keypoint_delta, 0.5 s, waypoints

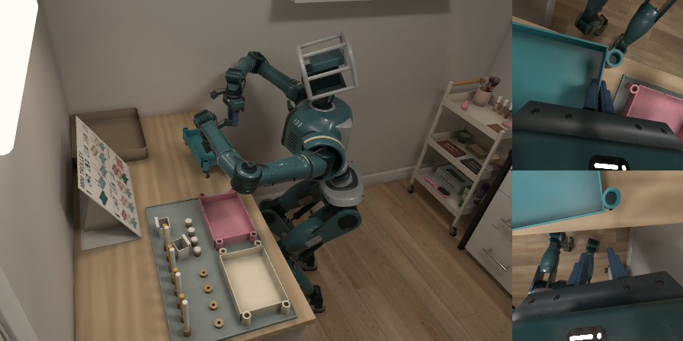R -43 897 1490, -1 100 0, -49 0 87, 34. L -72 932 1258, 31 94 17, 44 2 -90, 3. Base. Camera 1049, 4 61 79, 100 -7 0

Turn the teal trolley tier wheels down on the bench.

R500500500 L500499499497500506501500498 B498507483
